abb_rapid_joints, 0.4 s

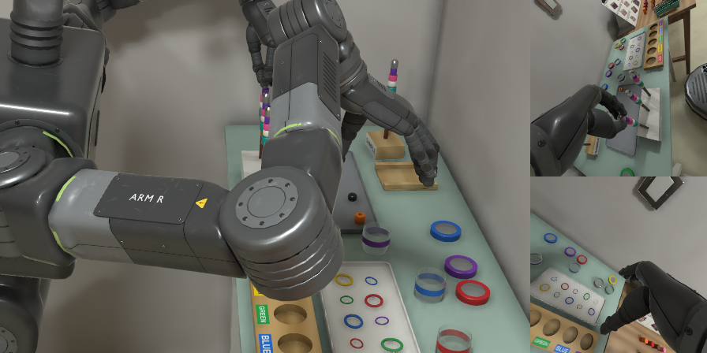R joints 110 35 -72 114 -107 101 -106, 471 -98 1055, 0 0 -100, 100 0 0, 96, tips 15 -12 123, 21 106 124, 4 106 125, -13 107 122, -28 104 102. L joints 138 97 -112 109 116 -80 -39, 369 407 967, 1 0 -100, -57 82 -1, 4, tips 16 -37 124, 25 -56 126, 7 -58 125, -10 -43 56, -22 -41 51. Torso joints 207. Base. Camera 235 -1071 1584, 8 87 -48, 100 -7 4
T_ROB_R: MoveAbsJ [110.1,35.1,-71.8,114.1,-106.7,101.1,-105.8], vmax, fine, tool0;
T_ROB_R: g_MoveTo 96.0;
T_ROB_R: Set_thumb [14.9,-12.0,123.1];
T_ROB_R: Set_index [21.1,105.6,124.2];
T_ROB_R: Set_middle [3.9,106.3,125.3];
T_ROB_R: Set_ring [-12.6,106.7,121.6];
T_ROB_R: Set_little [-28.2,104.4,102.2];
T_ROB_L: MoveAbsJ [138.3,96.5,-112.0,109.4,115.9,-80.0,-39.1], vmax, fine, tool0;
T_ROB_L: g_MoveTo 4.4;
T_ROB_L: Set_thumb [15.7,-37.3,124.3];
T_ROB_L: Set_index [24.6,-55.9,125.7];
T_ROB_L: Set_middle [6.6,-57.5,125.1];
T_ROB_L: Set_ring [-10.3,-42.8,55.7];
T_ROB_L: Set_little [-21.8,-41.4,51.1];
Set_torso [207.1];
Set_base [0.0,0.0,0.0];

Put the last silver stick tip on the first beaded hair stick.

T_ROB_R: MoveAbsJ [110.1,35.0,-71.9,114.0,-106.7,101.1,-105.8], vmax, fine, tool0;
T_ROB_L: MoveAbsJ [137.7,96.2,-112.4,108.8,116.6,-80.0,-41.7], vmax, fine, tool0;
T_ROB_L: g_MoveTo 0.0;
T_ROB_L: Set_thumb [17.2,-49.3,120.3];
T_ROB_L: Set_index [22.7,-49.1,123.6];
T_ROB_L: Set_middle [6.1,-52.3,122.9];
T_ROB_L: Set_ring [-10.7,-42.4,55.8];
T_ROB_L: Set_little [-21.1,-40.5,52.0];
Set_base [-0.1,-0.1,0.0];
